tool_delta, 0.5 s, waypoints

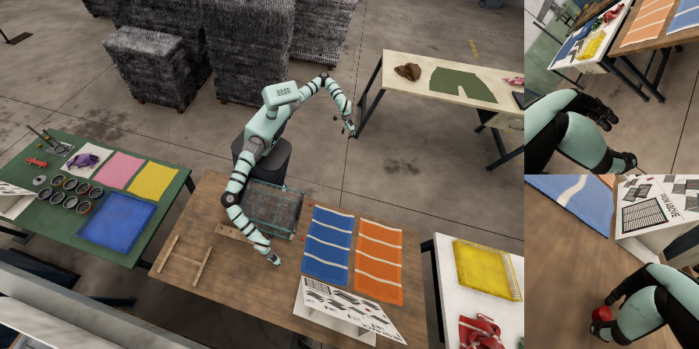R 106 1308 224, 1 100 0, 74 0 -67, 14, tips 13 21 104, 13 58 106, 5 36 62. L 601 1074 1000, 0 100 0, -69 0 73, 40, tips 13 -13 105, 18 -66 105, 4 -65 105. Base. Camera 2125, 2 85 53, 100 -2 0

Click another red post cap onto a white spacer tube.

R500500502500500500497t500503500i500497500m499500500 L500500500500500500501t500501500i500500500m500500500 B500500500
